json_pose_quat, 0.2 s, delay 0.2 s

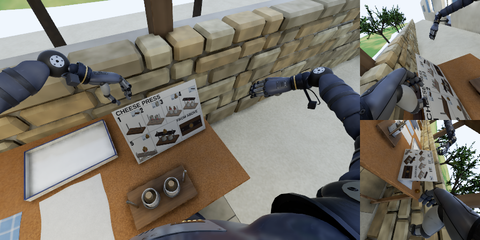R 574 -492 231, 50 7 -86, 7 99 12, 62, tips 15 8 124, 21 85 125, 4 85 125, -13 85 122, -27 88 109. L 573 129 326, -16 -20 -97, -46 88 -11, 28, tips 15 -25 124, 21 -68 125, 4 -68 125, -12 -69 122, -27 -71 109. Base. Camera 130 -13 754, 58 -11 -81, -19 -98 0
{"right": {"position": [0.574, -0.492, 0.231], "rotation": [0.256, 0.048, 0.964, 0.049], "gripper": 0.062, "thumb": [0.015, 0.008, 0.124], "index": [0.021, 0.085, 0.125], "middle": [0.004, 0.085, 0.125], "ring": [-0.013, 0.085, 0.122], "little": [-0.027, 0.088, 0.109]}, "left": {"position": [0.573, 0.129, 0.326], "rotation": [0.100, 0.233, -0.964, 0.079], "gripper": 0.028, "thumb": [0.015, -0.025, 0.124], "index": [0.021, -0.068, 0.125], "middle": [0.004, -0.068, 0.125], "ring": [-0.012, -0.069, 0.122], "little": [-0.027, -0.071, 0.109]}, "base": [0.000, 0.000, 0.000]}

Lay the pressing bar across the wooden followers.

{"right": {"position": [0.569, -0.492, 0.233], "rotation": [0.259, 0.048, 0.963, 0.049], "ring": [-0.013, 0.086, 0.122], "little": [-0.028, 0.088, 0.109]}, "left": {"position": [0.568, 0.129, 0.329], "rotation": [0.097, 0.233, -0.964, 0.079], "thumb": [0.015, -0.026, 0.124], "middle": [0.004, -0.068, 0.126]}, "base": [0.018, 0.000, 0.034]}
